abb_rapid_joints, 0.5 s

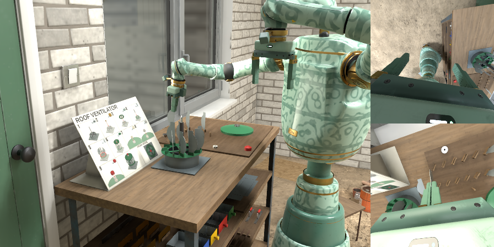R joints 57 57 -44 84 100 -119 -77, 512 -463 188, 12 -14 -98, -73 -68 1, 1. L joints 133 50 -105 102 -106 124 -147, 422 260 433, 0 0 -100, 43 -90 0, 110. Torso joints 407. Base. Camera 1010 1202 621, -30 -91 -28, -95 32 0
T_ROB_R: MoveAbsJ [56.8,57.0,-44.0,84.2,99.6,-118.9,-77.0], vmax, fine, tool0;
T_ROB_R: g_MoveTo 0.7;
T_ROB_L: MoveAbsJ [132.7,50.0,-105.0,102.1,-106.5,124.1,-147.0], vmax, fine, tool0;
T_ROB_L: g_MoveTo 110.0;
Set_torso [406.8];
Set_base [0.0,0.0,0.0];

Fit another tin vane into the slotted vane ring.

T_ROB_R: MoveAbsJ [63.9,40.0,-47.7,83.6,84.5,-116.0,-90.6], vmax, fine, tool0;
T_ROB_R: g_MoveTo 0.0;
